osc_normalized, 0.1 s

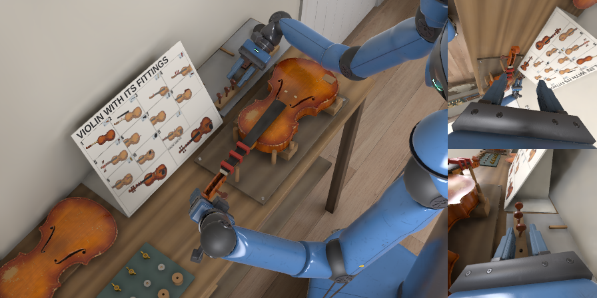R 584 -358 896, 48 75 -45, 88 -40 27, 31. L 537 180 1062, 30 -71 -64, 84 -12 53, 63. Base. Camera 309 904 2378, 14 -55 -82, -98 -22 -2

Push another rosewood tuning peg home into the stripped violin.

[0.002, 0.000, 0.003, 0.000, 0.000, 0.000, 0.99, 0.000, 0.000, 0.000, 0.000, 0.000, 0.000, -0.33, 0.000, 0.000, 0.000]
